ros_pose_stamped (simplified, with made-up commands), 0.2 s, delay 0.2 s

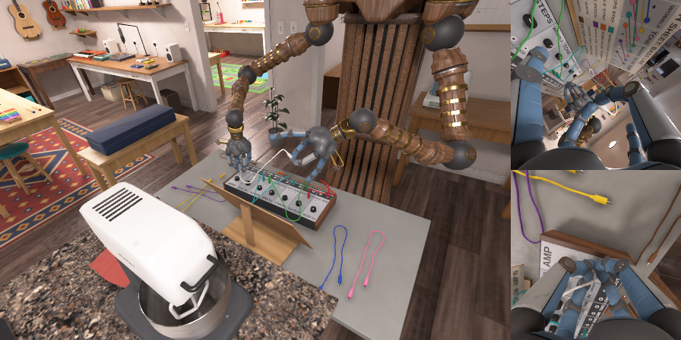R 527 -439 83, 1 0 -100, -89 46 -2, 4, tips 0 -12 178, 11 0 178, 1 11 178, -13 1 179. L 609 -91 302, 34 -74 -58, 91 42 0, 4, tips 0 11 163, 116 0 177, 0 -13 163, -116 0 177. Base. Camera 1343 325 879, -62 -51 -59, -58 81 -9
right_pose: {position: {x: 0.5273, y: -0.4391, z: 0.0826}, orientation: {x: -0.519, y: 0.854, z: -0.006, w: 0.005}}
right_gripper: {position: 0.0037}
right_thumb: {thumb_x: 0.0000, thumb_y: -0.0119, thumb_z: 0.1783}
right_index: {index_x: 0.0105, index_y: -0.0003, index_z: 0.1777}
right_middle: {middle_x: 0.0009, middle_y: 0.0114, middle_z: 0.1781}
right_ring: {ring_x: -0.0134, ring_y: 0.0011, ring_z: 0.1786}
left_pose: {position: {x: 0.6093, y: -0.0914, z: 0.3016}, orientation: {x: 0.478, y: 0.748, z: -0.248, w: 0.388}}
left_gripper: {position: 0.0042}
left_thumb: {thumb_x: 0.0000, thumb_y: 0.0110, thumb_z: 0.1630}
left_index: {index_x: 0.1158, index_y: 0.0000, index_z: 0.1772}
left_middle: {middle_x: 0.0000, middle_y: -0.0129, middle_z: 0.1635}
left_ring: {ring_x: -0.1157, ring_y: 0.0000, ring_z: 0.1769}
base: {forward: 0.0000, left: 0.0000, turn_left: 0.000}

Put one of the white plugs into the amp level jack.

right_pose: {position: {x: 0.5271, y: -0.4401, z: 0.0825}, orientation: {x: -0.519, y: 0.855, z: -0.007, w: 0.005}}
right_gripper: {position: 0.0072}
right_thumb: {thumb_x: 0.0000, thumb_y: -0.0144, thumb_z: 0.1786}
right_index: {index_x: 0.0119, index_y: -0.0003, index_z: 0.1781}
right_middle: {middle_x: 0.0009, middle_y: 0.0127, middle_z: 0.1785}
right_ring: {ring_x: -0.0148, ring_y: 0.0010, ring_z: 0.1789}
left_pose: {position: {x: 0.6093, y: -0.0915, z: 0.3015}, orientation: {x: 0.478, y: 0.748, z: -0.248, w: 0.388}}
left_gripper: {position: 0.0000}
left_thumb: {thumb_x: 0.0000, thumb_y: -0.0130, thumb_z: 0.1380}
left_index: {index_x: 0.1154, index_y: 0.0000, index_z: 0.1774}
left_middle: {middle_x: 0.0000, middle_y: 0.0221, middle_z: 0.1265}
left_ring: {ring_x: -0.1154, ring_y: 0.0000, ring_z: 0.1770}
base: {forward: -0.0001, left: 0.0000, turn_left: 0.000}
